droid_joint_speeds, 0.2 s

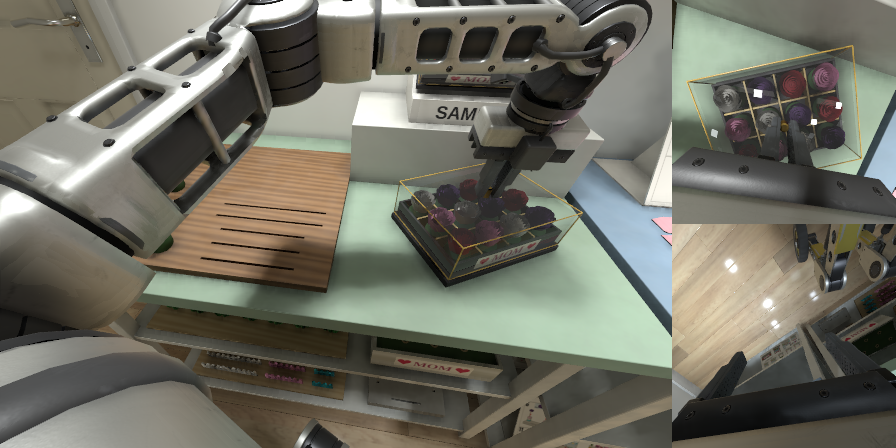R joints 135 105 -106 141 -74 115 -139, 221 -360 93, 0 0 -100, 0 100 0, 110. L joints 105 10 -96 72 -87 91 88, 529 29 101, 18 9 -98, 45 -89 0, 11. Torso joints 224. Base. Head 32 42. Camera 111 44 343, 62 39 -68, 53 -85 0

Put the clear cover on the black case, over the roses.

[0.00, 0.00, 0.00, 0.00, 0.00, 0.00, 0.00, 0.00, -0.04, 0.00, -0.02, 0.01, -0.03, -0.04, 0.01, 1.00, 0.000, 0.000, 0.000, 0.00, 0.00, 0.00]
